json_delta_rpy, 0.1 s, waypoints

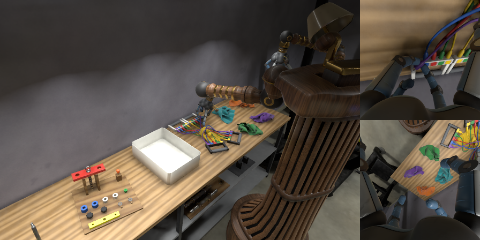R 518 -107 504, 0 0 -100, 89 46 0, 163, tips 0 -148 155, 80 0 179, 0 35 132, -80 0 179. L 767 350 45, 7 29 -95, -97 24 0, 163, tips 0 148 155, 13 0 177, 0 -34 132, -16 0 179. Base. Camera -903 1095 1170, 80 -26 -54, -28 -96 5

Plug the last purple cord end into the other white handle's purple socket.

{"right": {"position": {"x": 0.0, "y": 0.4, "z": 0.0}, "rotation": {"roll": 0.1, "pitch": -0.1, "yaw": -0.2}, "thumb": {"thumb_x": 0.0, "thumb_y": 0.0, "thumb_z": -0.1}, "index": {"index_x": -0.2, "index_y": -0.4, "index_z": 0.1}, "middle": {"middle_x": 0.0, "middle_y": 0.2, "middle_z": 0.2}, "ring": {"ring_x": -0.1, "ring_y": 0.1, "ring_z": 0.4}}, "left": {"position": {"x": -6.1, "y": -4.7, "z": 0.8}, "rotation": {"roll": -1.8, "pitch": -0.1, "yaw": 9.0}, "grip": 0.84, "thumb": {"thumb_x": 0.0, "thumb_y": 0.1, "thumb_z": -0.1}, "index": {"index_x": -15.4, "index_y": 0.0, "index_z": -9.5}, "middle": {"middle_x": 0.0, "middle_y": 0.5, "middle_z": 0.5}, "ring": {"ring_x": 16.7, "ring_y": 0.0, "ring_z": -9.7}}, "base": {"forward": 0.2, "left": -0.3, "turn_left": 0.0}}
